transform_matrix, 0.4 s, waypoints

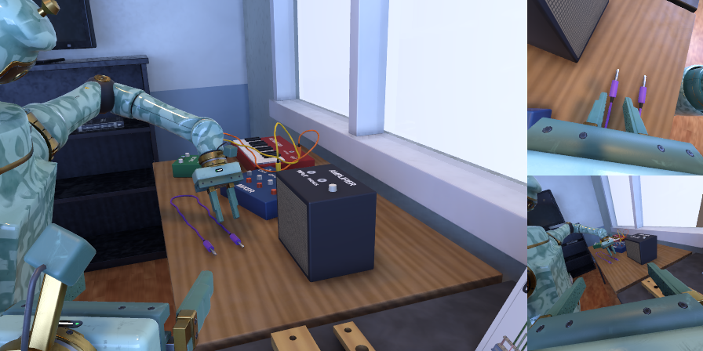R 323 -297 262, 37 92 -14, 93 -37 0, 110. L 505 287 57, 9 -52 -85, -98 -17 0, 30. Base. Camera 350 -649 471, 24 92 -32, 96 -27 -5
right matrix: 0.050 0.928 0.368 0.323 0.127 -0.372 0.920 -0.297 0.991 0.001 -0.136 0.262; gripper: 0.110
left matrix: 0.148 -0.985 0.088 0.505 -0.834 -0.173 -0.524 0.287 0.531 0.004 -0.847 0.057; gripper: 0.030
base: 0.000 0.000 0.000

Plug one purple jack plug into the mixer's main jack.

right matrix: 0.049 0.928 0.368 0.323 0.127 -0.372 0.920 -0.298 0.991 0.001 -0.136 0.262
left matrix: 0.149 -0.985 0.088 0.510 -0.839 -0.173 -0.516 0.265 0.524 0.003 -0.852 0.023
